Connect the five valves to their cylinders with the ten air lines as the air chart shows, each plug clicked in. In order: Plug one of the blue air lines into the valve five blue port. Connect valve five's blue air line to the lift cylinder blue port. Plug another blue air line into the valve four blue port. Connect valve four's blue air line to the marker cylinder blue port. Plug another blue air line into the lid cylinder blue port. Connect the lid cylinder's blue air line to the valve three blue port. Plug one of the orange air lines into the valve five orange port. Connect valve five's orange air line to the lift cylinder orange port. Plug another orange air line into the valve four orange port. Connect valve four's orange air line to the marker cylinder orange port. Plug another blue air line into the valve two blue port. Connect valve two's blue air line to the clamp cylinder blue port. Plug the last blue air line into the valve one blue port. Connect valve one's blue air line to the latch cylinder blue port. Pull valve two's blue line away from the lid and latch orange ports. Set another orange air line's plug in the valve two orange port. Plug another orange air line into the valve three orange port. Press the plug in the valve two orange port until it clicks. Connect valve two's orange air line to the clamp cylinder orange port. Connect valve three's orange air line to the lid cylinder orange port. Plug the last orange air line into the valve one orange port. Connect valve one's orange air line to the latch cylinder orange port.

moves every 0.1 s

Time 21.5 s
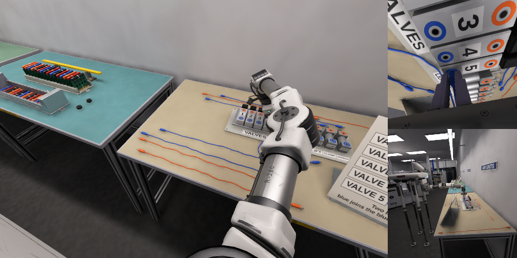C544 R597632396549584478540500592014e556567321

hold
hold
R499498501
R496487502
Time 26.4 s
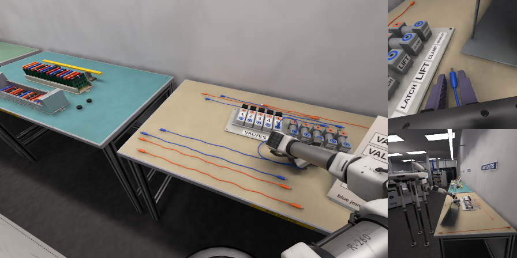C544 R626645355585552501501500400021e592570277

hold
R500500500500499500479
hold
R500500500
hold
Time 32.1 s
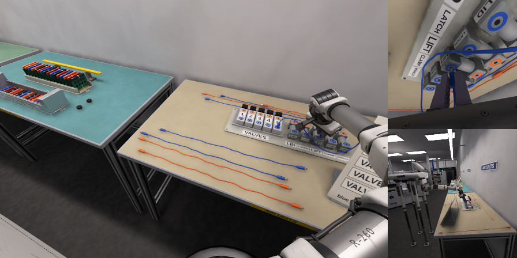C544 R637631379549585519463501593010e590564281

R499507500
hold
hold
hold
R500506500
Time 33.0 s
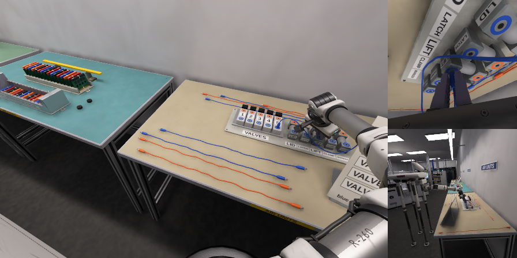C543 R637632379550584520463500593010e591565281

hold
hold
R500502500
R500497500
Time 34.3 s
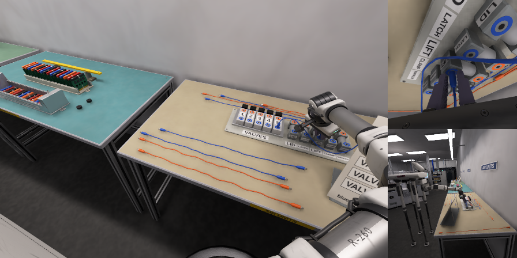C544 R637633379550585519463501593021e590565281

R499499499500500501500
R495490498499500504500
R490476496496500509500
R480462493493500517500
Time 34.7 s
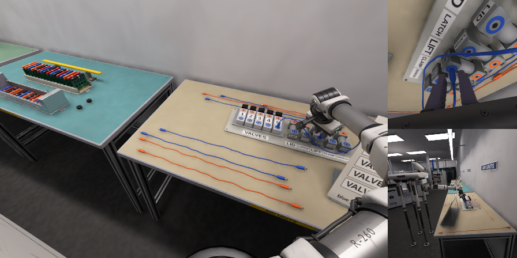C544 R636630379547587518463500593021e590563281

R469455490490501525500
R456457489488503531500
R445465489487505534500
R438474490488507533500
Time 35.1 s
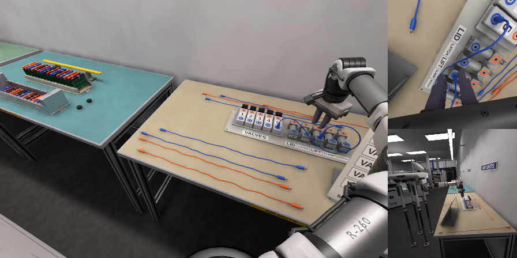C544 R619612374508600502466500594021e586558287

R435481491489508532500
R433488494491508530500
R432493496492508528500
R431497498493508526500
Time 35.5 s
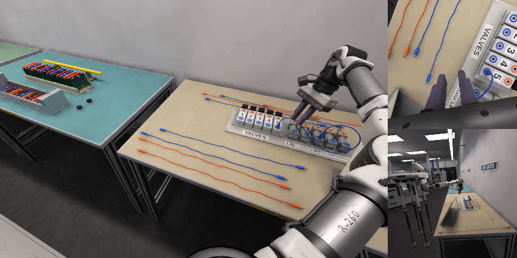C544 R593606372468594492476500597021e584561291

R432499500494509524500
R432502503495509523500
R432504505496509522500
R432506506497508521500
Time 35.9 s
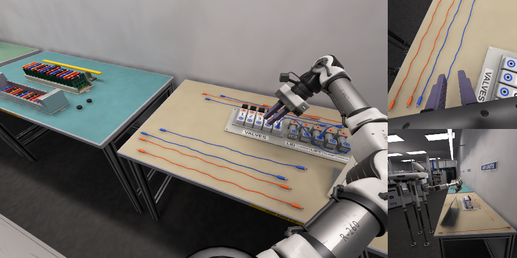C544 R566606373440579492488501599021e587570289

R432507508498509519500
R432509510499509518500e504527495
R432511512499509517500
R433513513500509515500
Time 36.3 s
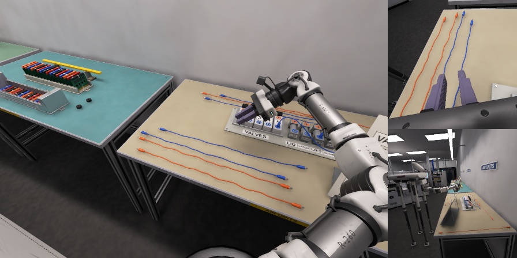C544 R539608377422562498499501600021e588580288

R434513515500509514500
R435515517501509512500
R435517519501510510500
R436520520501510506500
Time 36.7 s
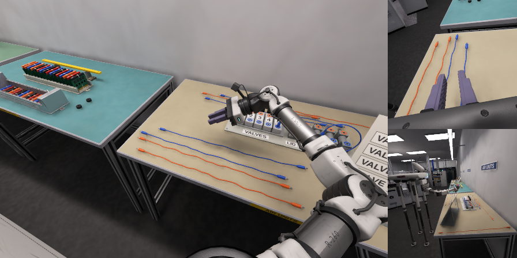C544 R516613382414550507509501600021e585591290

R437522521500510502500e486508519
R439524523499511498500e484499523
R441527524499511496500e481495527
R445533524499512496500
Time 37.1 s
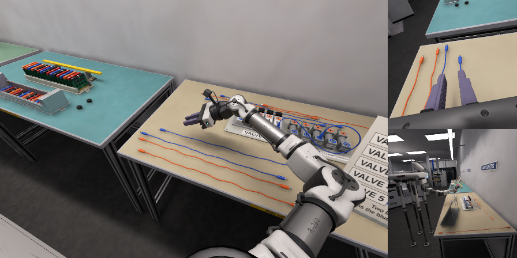C544 R489624392416550520524501597021e579594299

R451536522500511496500
R464535516500509497500
R477529510
R489519505500503499500
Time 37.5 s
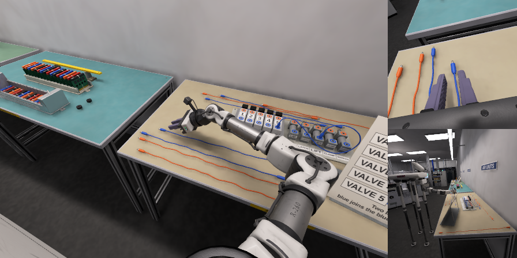C544 R475636399421553529534501594021e571594308

hold
hold
hold
hold
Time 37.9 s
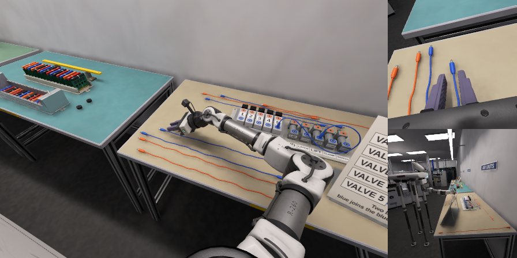C544 R473639399421554530536500593021e571594308

R488503505
R476506509500499500500
R472514509
R480520508
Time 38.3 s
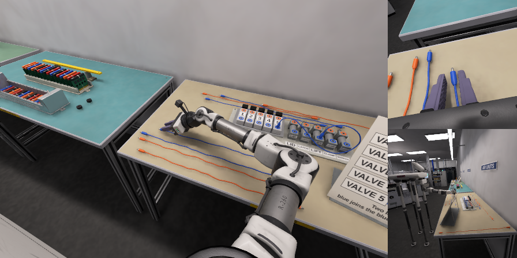C544 R465643402421554529535500594021e565596313

R489517504
R496510502
hold
hold
R501501500500500500479
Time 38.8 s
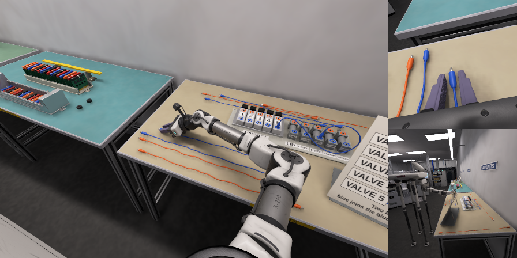C544 R463646403421554529535500594021e563599315

hold
hold
hold
hold
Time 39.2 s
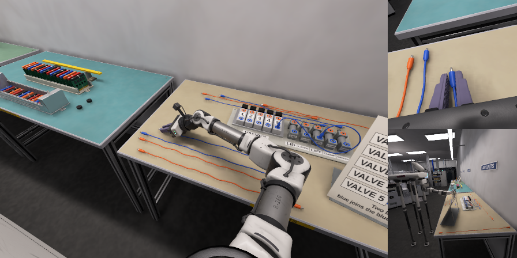C544 R463646403421554529535500594011e563599314

hold
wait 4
R501500500
R506493501500500502500
R514485503
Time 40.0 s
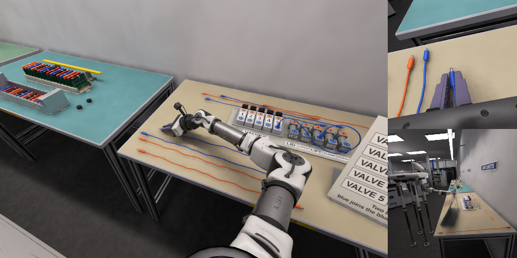C544 R465645403420552529535501594010e563599314

R531480504499498496500
R545480505496496489500
R556483505495496484500
R558485504494496483500
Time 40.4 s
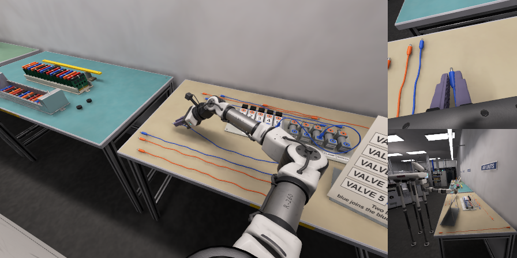C544 R483637405428565523531500595010e567590312

R559487503494496482500
R559487502494496482500
R560489501495496482500
R560489500495496482500e498468500
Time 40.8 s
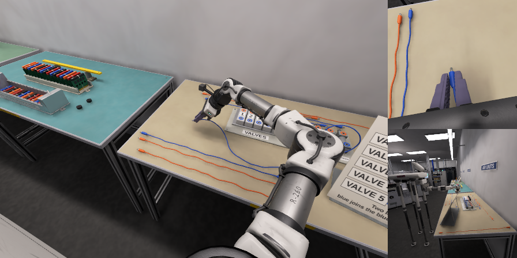C544 R507632406445582514526501597010e569577312

R560489499495496481500
R559489499495496481500
R560490499495497480500
R560491498496497480500
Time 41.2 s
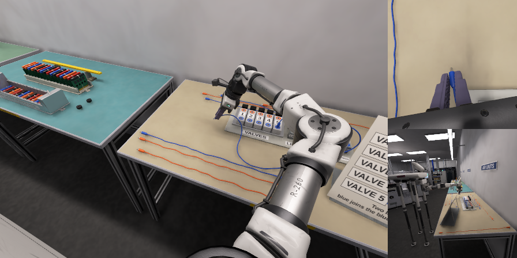C544 R528628405464593507522501598010e567566313

R559490497496497479500
R560491497496497478500
R560491497495497476500
R560492496496497475500
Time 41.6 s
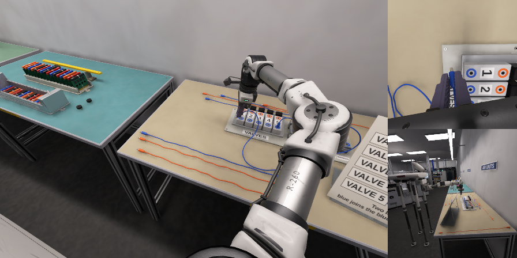C544 R555623404497600499518501598010e564559314

R559493495496497474500
R560495495496497472500
R558499494495498470500
R554504495495498469500
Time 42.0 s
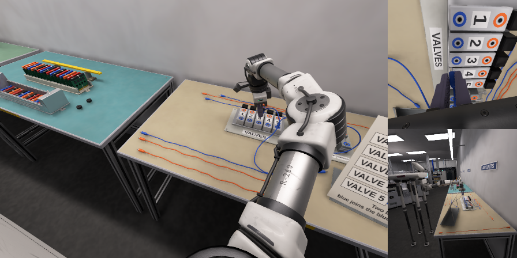C544 R579622401535593494515501599010e561555315

R539511496497499475500e496506506
R523515498498499484500e499510504
R509513499499500492500
R502506500500500497500
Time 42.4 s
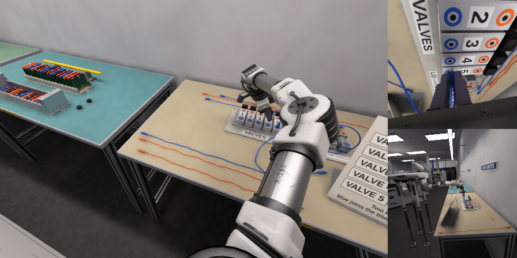C544 R588626400553585492514501599010e559558317

hold
hold
hold
hold
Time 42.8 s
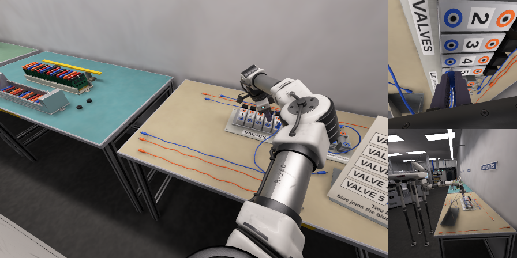C544 R587627400553584492514500599010e559558317

hold
hold
hold
hold
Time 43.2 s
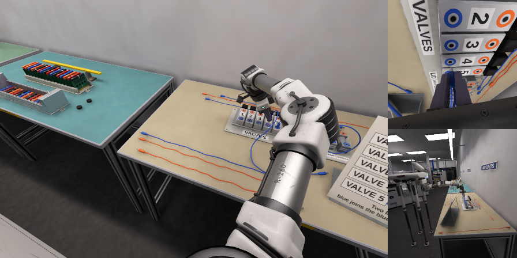C544 R587627400553584492514500599010e559558317

hold
hold
hold
hold
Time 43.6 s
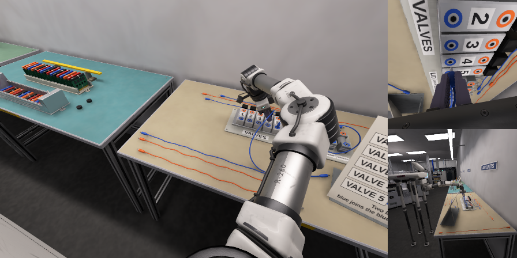C544 R587627400553584492514500599010e559558317

hold
hold
hold
hold
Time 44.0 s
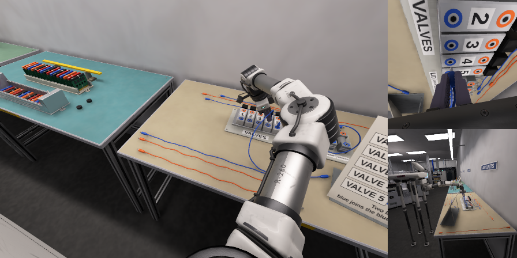C544 R587627400553584492514500599010e559558317

hold
hold
hold
hold
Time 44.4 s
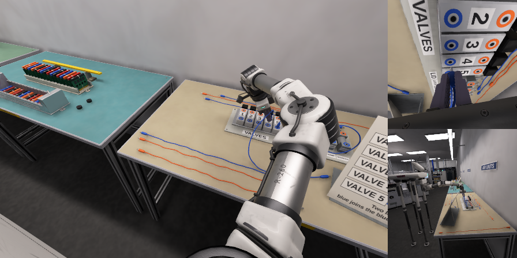C544 R587627400553584492514500599010e559558317

hold
hold
R500504500
R500508500
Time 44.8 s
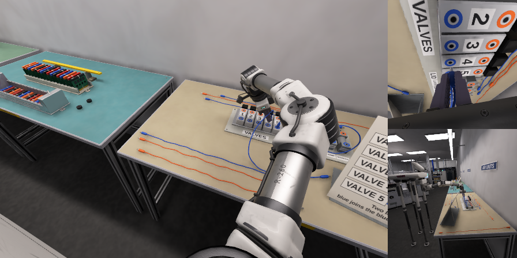C544 R587627400553584492514500599010e559558317

R500510499
R500509500
R500508500
R500508500
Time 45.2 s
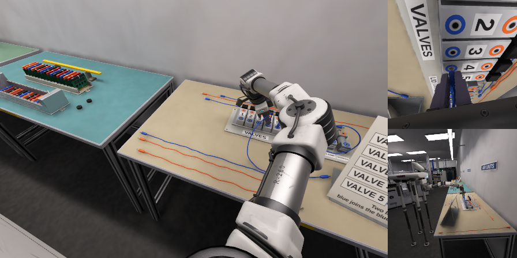C544 R587631400553584492514500599010e560560317

R500509500
R500511500
R500512500
R500513500
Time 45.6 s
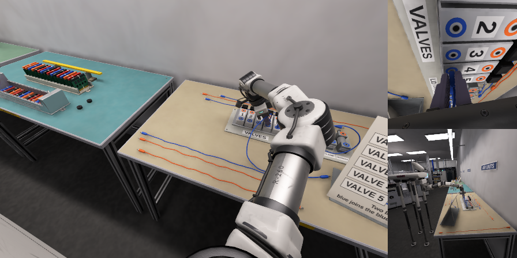C543 R588632401554584492515500599010e560561318

hold
hold
hold
R500507500
R500503500
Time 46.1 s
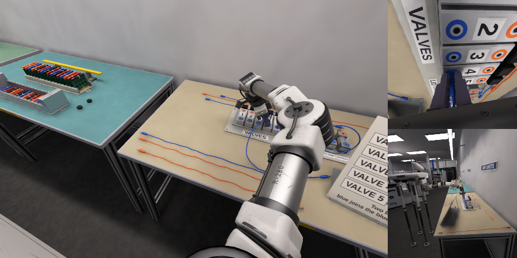C544 R588633401554584492515500599010e560561318

R500499500
R500498500
hold
hold
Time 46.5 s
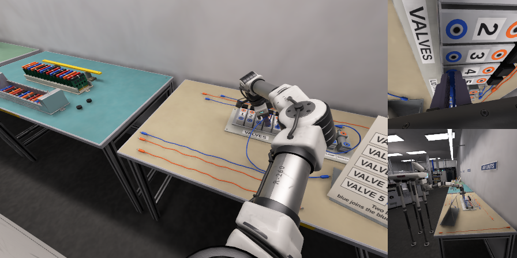C544 R587633400553584492514500599010e560561317

R500499500500500500511
R500500500
hold
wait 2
R499498500
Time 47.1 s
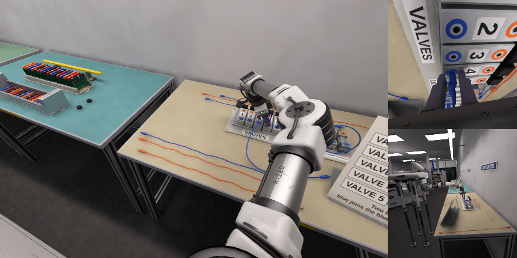C544 R588633400553584492514500599021e560561317

R495488500501501503500
R490474500501504506500
R486459496503516511500
R483452491505529515500
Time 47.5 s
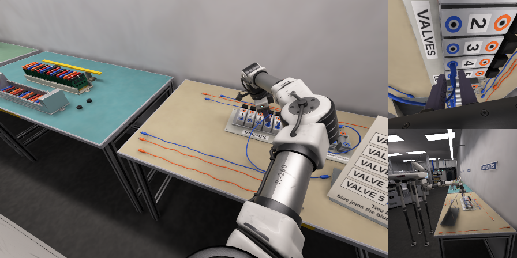C544 R585626400548587491518500598021e559557317

R486456483507538517500
R491466476509541517500
R498477470511542515500
R503485466513542513500
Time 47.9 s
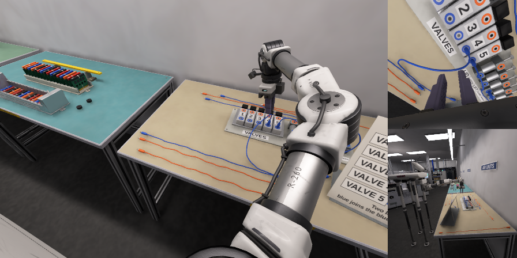C544 R580609391517597485570499571021e565551310

R507492463514542511500
R511497460516542509500e550497432
R515502459517542507500e548505426
R519506459519542504500e541505422
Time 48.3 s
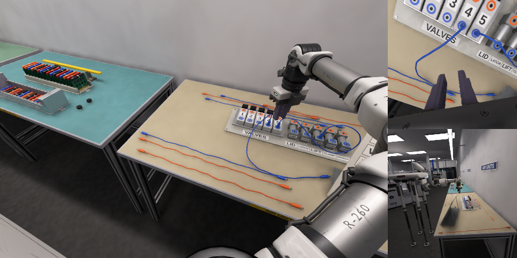C544 R584607376501600502598499521021e583548284

R521509460519541501500e531506424
R523512461519541499500e521504428
R526515464518540497500e515510436
R528516467516538494500e509507446
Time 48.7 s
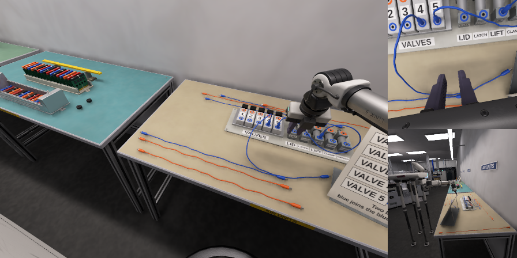C544 R594611361511596526594499465021e593549256

R528516470515536492500e503501459
R528517473513535491500e500498471
R529518475512535489500e503511482
R531520477511536487500e505516494
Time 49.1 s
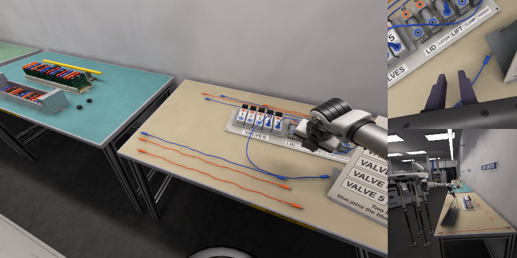C544 R605618349538587532566499425021e595552243

R534521478509538485500e504514509
R536522480507540483500
R535524483505541483500
R533524487503540484500
